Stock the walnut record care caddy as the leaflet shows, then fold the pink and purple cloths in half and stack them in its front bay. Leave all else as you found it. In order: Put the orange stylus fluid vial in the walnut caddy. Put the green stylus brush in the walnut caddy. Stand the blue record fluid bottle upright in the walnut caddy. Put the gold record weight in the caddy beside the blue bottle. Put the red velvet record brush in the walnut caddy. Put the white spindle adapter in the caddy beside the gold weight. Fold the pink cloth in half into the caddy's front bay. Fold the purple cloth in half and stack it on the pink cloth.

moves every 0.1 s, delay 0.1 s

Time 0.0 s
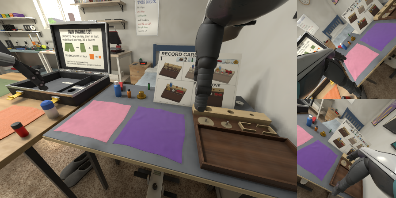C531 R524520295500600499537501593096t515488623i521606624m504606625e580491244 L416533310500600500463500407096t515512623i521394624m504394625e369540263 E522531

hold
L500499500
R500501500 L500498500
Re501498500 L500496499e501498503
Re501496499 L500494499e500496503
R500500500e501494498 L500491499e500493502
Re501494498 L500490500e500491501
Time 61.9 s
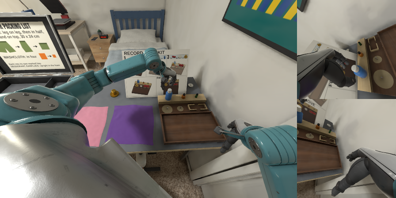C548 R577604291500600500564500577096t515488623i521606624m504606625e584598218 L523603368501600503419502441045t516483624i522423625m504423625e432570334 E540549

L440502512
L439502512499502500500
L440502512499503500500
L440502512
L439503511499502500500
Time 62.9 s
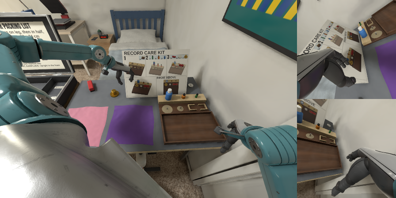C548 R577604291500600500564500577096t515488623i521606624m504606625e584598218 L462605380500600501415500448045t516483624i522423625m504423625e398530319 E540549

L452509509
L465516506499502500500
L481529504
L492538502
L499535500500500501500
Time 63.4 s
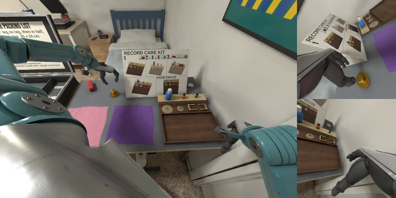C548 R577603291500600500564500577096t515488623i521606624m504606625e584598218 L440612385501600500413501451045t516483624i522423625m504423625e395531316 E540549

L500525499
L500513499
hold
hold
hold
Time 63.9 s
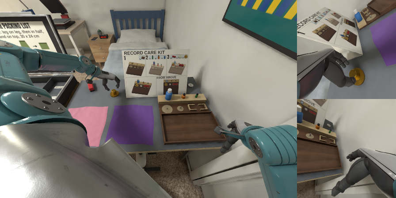C548 R577603291500600500564500577096t515488623i521606624m504606625e584598218 L440623384500600500413500451045t516483624i522423625m504423625e397537319 E540549

L500510500
L500519501t500494500i499504500m500502500
L500523501t499499500i500502500
L501519500t499496500i500504500m500505500
L501512499t500492499i500505499m500503499
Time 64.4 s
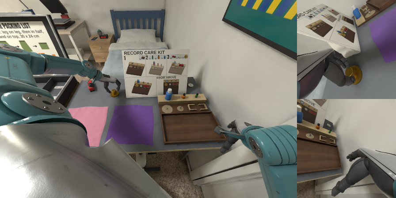C548 R577603291500600500564500577096t515488623i521606624m504606625e584598218 L440631385500600500413500451040t515481624i521425625m504425625e398541320 E540549

Lt500500501i500501500m500501500
Lt500498500i500502500m500501500
L500500500t501490498i500506499m500504500
Lt502479494i499513497m500508498
Lt502474492i499516496m500509498
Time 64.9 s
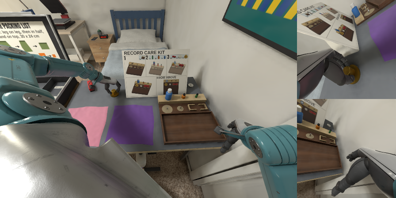C548 R577603291500600500564500577096t515488623i521606624m504606625e584598218 L440633384500600500413500451029t516475624i521432624m504430625e399542321 E540549

hold
Lt502477493i500516496m501508498
Lt502476492m501509497
Lt502475492i499516495
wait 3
L502498491500502500500
L505496480500504500500
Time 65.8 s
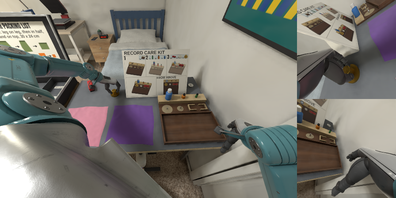C548 R577603291500600500564500577096t515488623i521606624m504606625e584598218 L440632384500600500413500451023t516472624i521434625m504432624e399542321 E540549

L515493470500506500500
L528489467500508500500
L541487469500510500500
L550487474500511500500
L556488480499512500500
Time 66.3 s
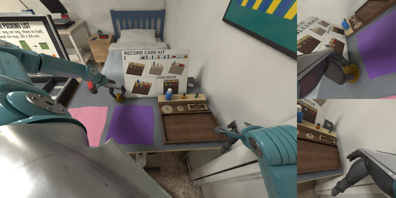C548 R577603291500600500564500577096t515488623i521606624m504606625e584598218 L457628368500600501406500466023t515472624i521434625m504432624e397536319 E540549

L558489484499512499500
L558489486500511499500
L558489486500511499500
L557489486500511500500
L557489486500511500500
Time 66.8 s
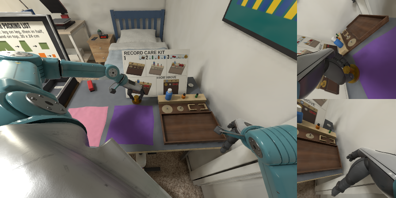C548 R577603291500600500564500577096t515488623i521606624m504606625e584598218 L487623360500600500401500486023t515472624i521434625m504432624e405551325 E540549

L558489486501511499500
L558490486501511499500e541529517
L558490486500511500500e545524517
L556490486500511500500
L550497486500510500500
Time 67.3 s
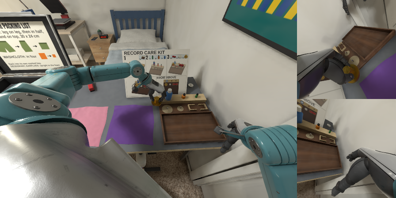C548 R577603291500600500564500577096t515488623i521606624m504606625e584598218 L518618352500600500400500507023t515472624i521434625m504432624e426567333 E540549

L541504489500508499500
L525511493500506499500
L511514497501505499500
L503511499
hold
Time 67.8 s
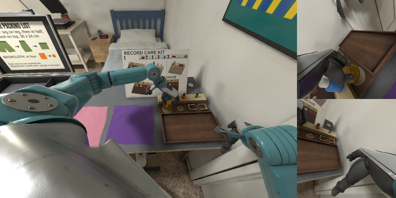C548 R577603291500600500564500577096t515488623i521606624m504606625e584598218 L530623349500600500401500517023t515472624i521434625m504432624e438572334 E540549

hold
hold
L498499499
L496499498
L496500499500500501500
L498502499
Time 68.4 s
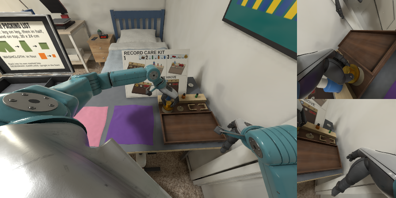C548 R577603291500600500564500577096t515488623i521606624m504606625e584598218 L529623349501600500401500517023t515472624i521434625m504432624e438573334 E540549

L500504499
L500505500
L500504500
L500504500
L500504500
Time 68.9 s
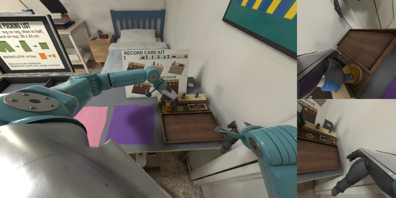C548 R577603291500600500564500577096t515488623i521606624m504606625e584598218 L529626349500600500401500517023t515472624i521434625m504432624e438574333 E540549

L500504500
L500504500
L500504500
L500503500
hold
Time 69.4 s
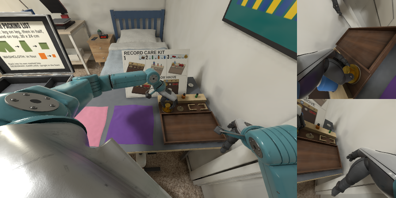C548 R577603291500600500564500577096t515488623i521606624m504606625e584598218 L529629349500600500401500517023t515472624i521434625m504432624e438575333 E540549

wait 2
L500500499t502487497i500508498m500504499
Lt501500500i500501500m500501500
Lt500501500i500499500m500499500
Lt500501500i500498500m500498500
Lt500501500i500498500m500498500
Lt500502500i500497500m500497500
Lt500507500i500495500m500495500
Lt500506500m500497500
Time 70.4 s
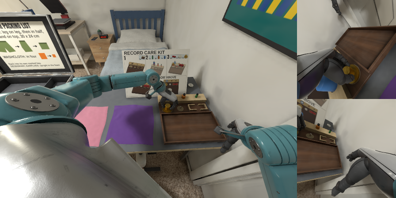C548 R577603291500600500564500577096t515488623i521606624m504606625e584598218 L529629349500600500401500517031t515476624i521431625m504429625e438575333 E540549

Li500497500m500498500
Li500498500
hold
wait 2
R502498499t500505501i500495501m500494500 L500489499500490500500
R503497497t500511501i500489501m500489500 L501477498500480500500
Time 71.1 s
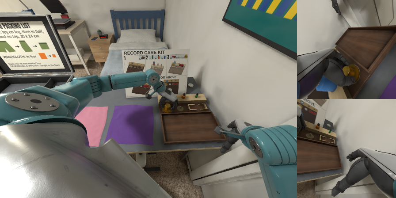C548 R577603291500600500564500577096t515488623i521606624m504606625e584598218 L529629349500600500401500517040t515481624i521426625m504426625e438575333 E540549

R505496495t500511501i500488501m500488500 L502468494500473500500
R506495494t500513500i500488500m500488500 L504465489499470500500
R508494494t500512500i500489500m500488500 L506465484499468500500
R508494494t500512500i500489500m500488500 L507466481500466500500
R507495494t500502500i500500499m500499500 L509467479500466500500
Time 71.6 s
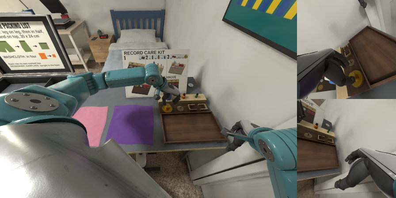C548 R580601289500600500564500577068t515505624i521588626m504589625e586597216 L530614344499600500405499470040t515481624i521426625m504426625e435572334 E540549

R506495495t500510500i500495500m500498500 L509469479500467499500
R505496497t500501500i500498500m500497500 L507475481500472499500
R503497498t500503500i500495500m500495500 L505482484500479500500
Rt500501500i500497500m500495500 L503490491499488501500
Rt501512498i500492499m500497499
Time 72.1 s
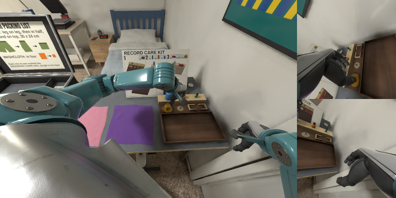C548 R583599286500600500564500577052t515513625i521580625m504581625e588596215 L534599334501600500435501424040t515481624i521426625m504426625e451576334 E540549

R500500500t500501500i500499500m500498500
Rt500499500
hold
B500500502
B500501506
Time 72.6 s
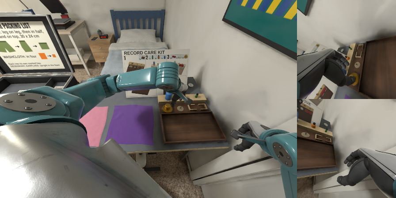C548 R583599286500600500564500577047t515516624i521578625m504578625e588596215 L534598334500600499436500423040t515481624i521426625m504426625e452576334 E540549

R500500500 B501502513
L500500500 B501504521
B502505528
B502506535
B502507541
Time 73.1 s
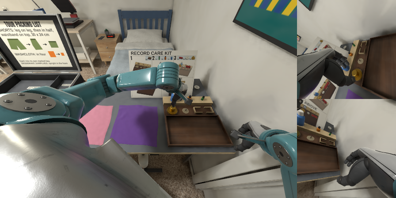C548 R583599286500600500564500577047t515516624i521578625m504578625e588596217 L534598334500600499436500423040t515481624i521426625m504426625e450576334 E540549

B502508547
B503509553
B503509558
B503510563
B504511568
